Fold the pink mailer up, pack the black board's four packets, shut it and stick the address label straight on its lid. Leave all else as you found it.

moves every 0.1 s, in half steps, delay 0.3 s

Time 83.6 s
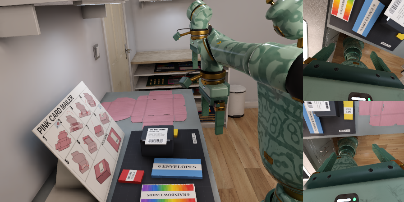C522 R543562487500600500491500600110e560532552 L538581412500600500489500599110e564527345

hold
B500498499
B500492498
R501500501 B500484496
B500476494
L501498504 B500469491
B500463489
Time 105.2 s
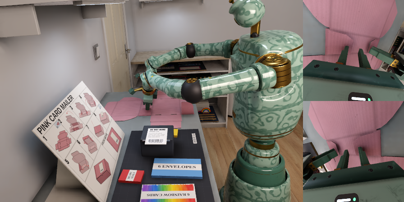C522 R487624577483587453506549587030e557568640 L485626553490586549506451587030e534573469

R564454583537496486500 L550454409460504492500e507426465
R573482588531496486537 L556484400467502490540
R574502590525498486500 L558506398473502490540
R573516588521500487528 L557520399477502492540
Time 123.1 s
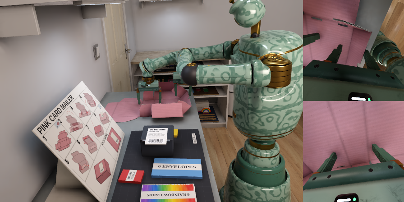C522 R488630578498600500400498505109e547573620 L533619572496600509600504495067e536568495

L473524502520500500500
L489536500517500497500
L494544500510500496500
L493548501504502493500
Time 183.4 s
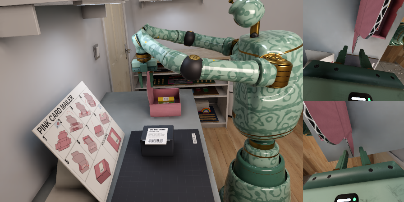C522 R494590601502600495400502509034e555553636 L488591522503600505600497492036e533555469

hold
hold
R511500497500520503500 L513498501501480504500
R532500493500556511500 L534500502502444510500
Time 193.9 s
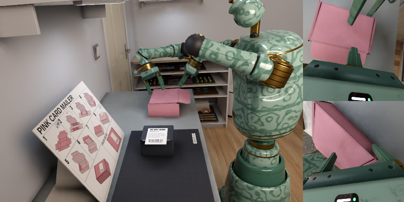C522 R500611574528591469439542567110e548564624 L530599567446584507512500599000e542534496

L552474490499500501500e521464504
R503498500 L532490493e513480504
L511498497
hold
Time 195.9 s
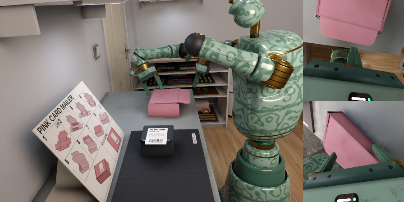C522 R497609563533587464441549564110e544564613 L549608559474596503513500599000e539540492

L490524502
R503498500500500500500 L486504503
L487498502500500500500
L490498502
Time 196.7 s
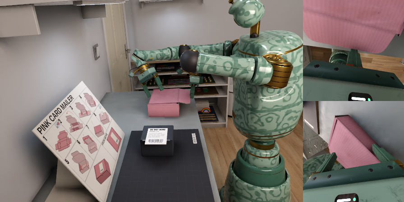C522 R498609560535586462442551563110e544566611 L545619560487599502513500599000e536551490

L469476503
L465476505
L463482506
L468488505
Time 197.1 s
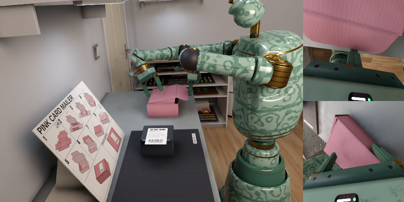C522 R497609560534586463441550563110e543566611 L541614560487599502513500599000e536549489

L480494503
hold
hold
hold
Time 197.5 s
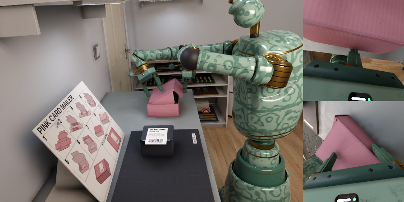C522 R497609560534586463441551563110e544566611 L535611561487599502513500599000e536548489

R503498497 L486502500
R500498497 L476504502
L475504503500498506500e497516500
L476502504502498510500e499510501
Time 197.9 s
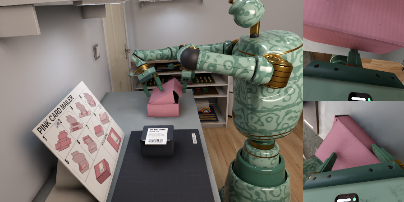C522 R497609560534586462441551563110e543566611 L534612561487599502513500599000e536549489

L480502503502500510500
R504500499500500500500 L486500503502500510500
R503506497503500503500 L493500501
R503514497509500506500
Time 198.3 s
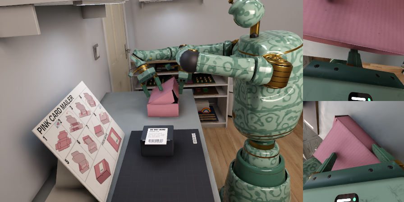C522 R497609560534586462442551563110e543566610 L529613562482598502513500599000e536551489

R504522496511500508500
R504530496511500508500
R503530497509502506500 L499494499501500504500
R503524497 L503496497500500506500
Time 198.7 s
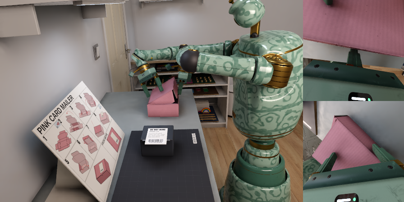C522 R497610559531589466439546565110e544566611 L529613562480598502512500599000e536551489

L504498499
L503498500
hold
hold
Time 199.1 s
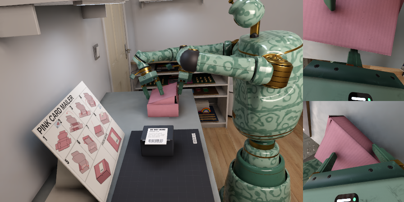C522 R497613559528591469438542566110e544567612 L529613562478598503512500599000e536550489

L517490497
R503506500 L530480490500502500500
R499512499 L527458467497514503500
R497520497501500499500 L516436440494528506500
R497522497 L503430411490542504500
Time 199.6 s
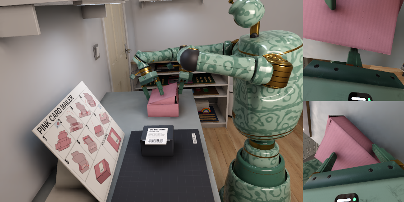C522 R497613559528591469438542566110e544568612 L531611561478597503513500599000e536548489

R497520497501500501500 L492434391487554504500e499484387
R497520500 L479446381487568504500e502512367
R499520501 L468462379486580503512e509536363
R499518501 L461474383487588502500e517560368
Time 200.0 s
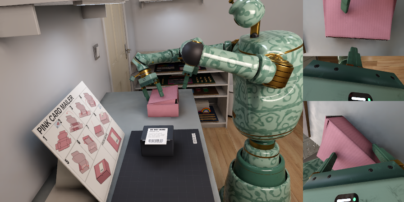C522 R497617559529590469438543566110e544570610 L534598546475597504537506593000e536541470

R499516501 L456484387487590502517
R499512501 L455490389486592503500
R499508501 L457496390487592504508
R496492501 L455500392489592506500
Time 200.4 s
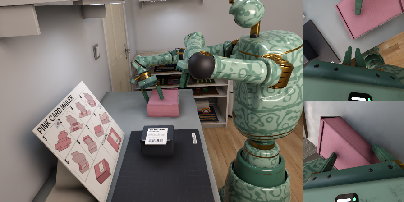C522 R497619559529590469438543565110e544571610 L528590520478597511584513553025e541552441

R494470506 L457502393492592509500e545560437
R497436525501494507500 L458502392493592510500e545558446
R505420549496486513490 L459504393493590510500
R510434561489472526500 L458504392494590511500
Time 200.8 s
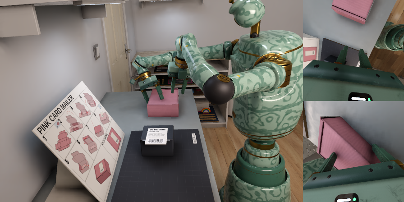C522 R496618559529590469438543566110e543569610 L519589496484597517597518485035e551565423

R512458562483458534466 L456506387497592511500
R513472558482452538500 L454508382497592511500e528502474
R513476555482452538463 L454510379497586511500e527484476
R515476554482454538500 L455516380502572510500e514484486
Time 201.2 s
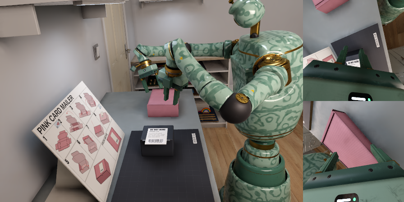C522 R497604569520592467422536552085e548565625 L510590472491597523563523426035e559574415

R513476549483458534464 L456524387501558507500e506488494
R507486530490474521500 L464526406500540506500e499496501
L471522427499526504500e494498506
R501500499500498500500 L485516458499514501500
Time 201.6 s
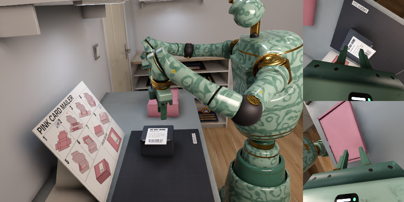C522 R500598581505591459402513517018e557571639 L501593446500596527509527404035e563571412

L496506484499504501500
hold
hold
L501526501513500498500
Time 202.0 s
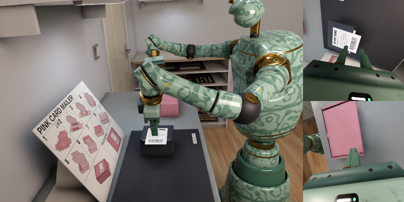C522 R500597584503590457401507508000e558572640 L496597433503596527491527404035e561570412

L501550504525502497500
L500556506528502497500
L501548507525500497500
L503530508516500498500
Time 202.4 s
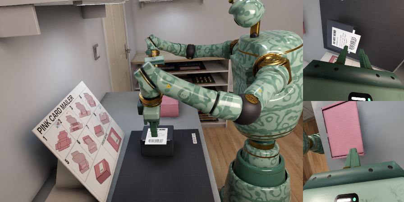C522 R500597584503590457401507508000e558572640 L497601433504594533491533406035e562574412

L503514511
L502506513
L502500510500500500497
L501492501
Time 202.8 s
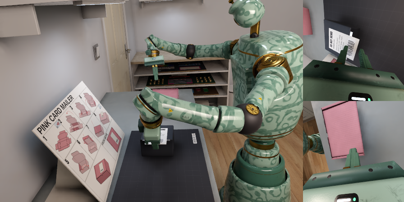C522 R500597584503590457401507509000e557572640 L497610435505588547491547412035e564579413

L501486496500500500484
L501480496
L501476501499500501491
L501472504
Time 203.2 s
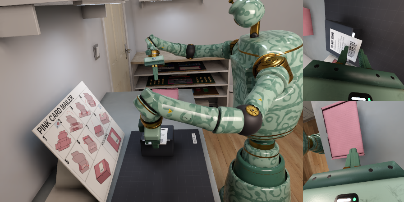C522 R500597584503590457401508509000e557572640 L497610435505588546492547412020e563579412

L501472507500500500495
L503470508494500500494
L503464506489500500500
L503448508482500502500
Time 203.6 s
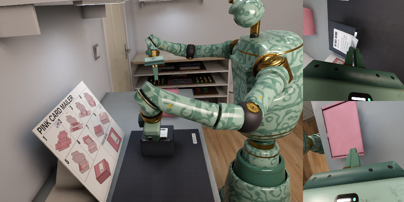C522 R500597584503590457401507509000e558572640 L497604437505588547491547412000e563576412

L502428510476500504500
L504404518475498503500e489418506
L509394534476490502500e496400507
L513424572487474502500e497436509
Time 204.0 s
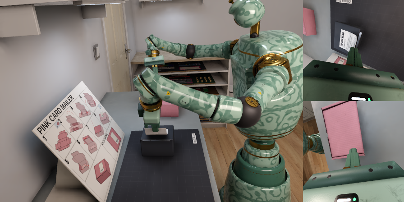C522 R500597584503590457401508508000e557572640 L497595438504593537491537408000e561569413

L518466610501460501500e496478507
L520494629510450501500
L520504631513448501500
L520506634514448503500
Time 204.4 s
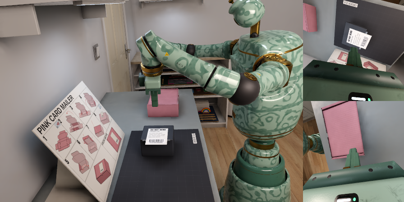C522 R500597584503590457401507509000e558572640 L498577451498597525504525403000e559554415

L520508634514446506500
L520508631513446507500
L518506630513446507500
L517506631513446507500
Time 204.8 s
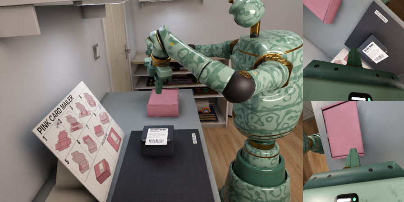C522 R500597584503590457401508508000e558571640 L502577480485595529541532414000e555554419

L518506633511448508500
L518506630509450508500
L520506629507450510500
L521506630507452510500
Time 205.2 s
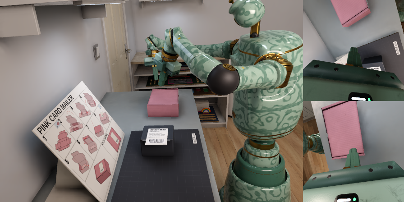C522 R500597584503590457401508509000e558571640 L504579509468591526569541441000e545549433

L521506627507458510500e482458639
L520508623506464508500e494466646
L520508617504472507500e507474639
L518504599503482506500e512488613
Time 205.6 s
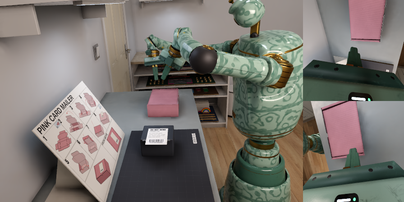C522 R500597584503590457401508509000e557572640 L508581537454588515583548471000e538538461

L515502576503488503500
L509500542
hold
hold
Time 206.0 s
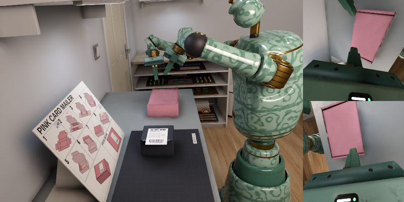C522 R500597584503590457401507508000e557571640 L511582560448585506584552488000e540533486

hold
L495502462499516499500
L488504421499532496510
L482506390499540493500
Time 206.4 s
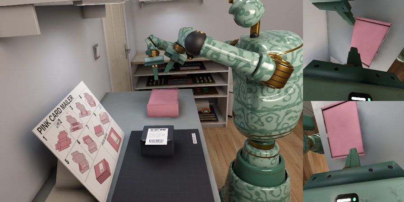C522 R500597584503590457401508508000e557572640 L511582563448585506584553490000e541534488

L483508377497546492513
L485508376494550492500
L485510376494550492510
L482512373493550493500
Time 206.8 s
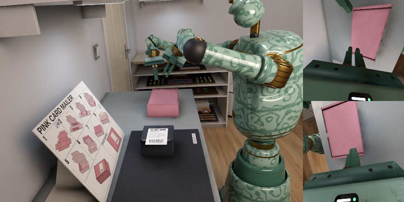C522 R500597584503590457401507508000e557572640 L509584545454587518581549469022e537542460

L482512370493550493503
L483512371490552493500
L485512373490552493500
L482514370491550494500
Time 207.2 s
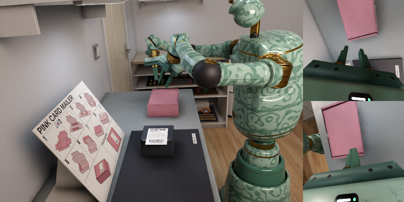C522 R500597584503590457401507509000e558572640 L506586517468590529566543438036e545555432

L482514367490550496500
L482512370491548497500
L482514370490546499500
L482514370490542499500
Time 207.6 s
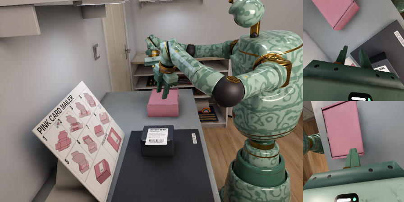C522 R500597584503590457401507509000e558572640 L503590488485593533539536415036e556562417

L482514370490540499500
L482516373493532499500
L482518381494524500500
L485514401494518500500
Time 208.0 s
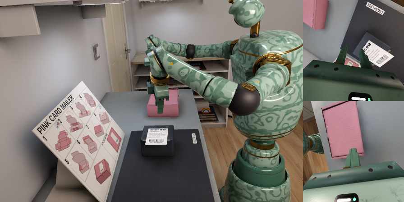C522 R500597584503590457401507509000e558572640 L500592460497595530509530405036e562564412

L488510427496512501500
L494506460497506500500
L498502487
hold
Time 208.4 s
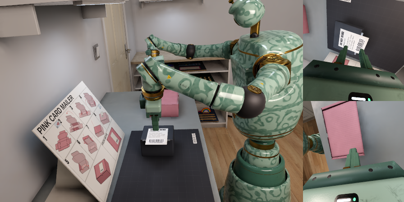C522 R500597584503590457401507509000e557572640 L497596436502596527492527404036e563565411

hold
L503530503513500498500
L506558506527500498500
L504560504530500498500
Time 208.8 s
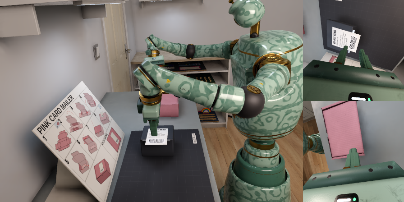C522 R500597584503590457401508509000e557572640 L496596433503596526490527404036e563565411

L503548506525500497500
L503530508516500498500
L502514510506500500497
L502504510500500500497
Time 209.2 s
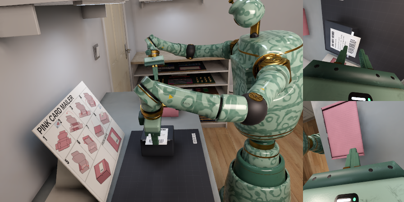C522 R500597584503590457401508509000e557572640 L497608434505590543491543410036e565572410

L503500511
L501494504
L501486496500500500484
L500484494
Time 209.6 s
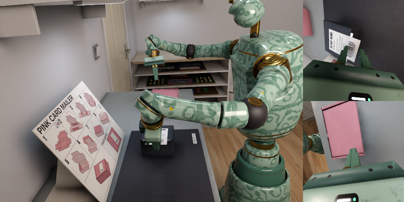C522 R500597584503590457401507509000e557572640 L497611436505588547491547412033e565573410

L501486501500500500492
L501490499
L501498496
hold
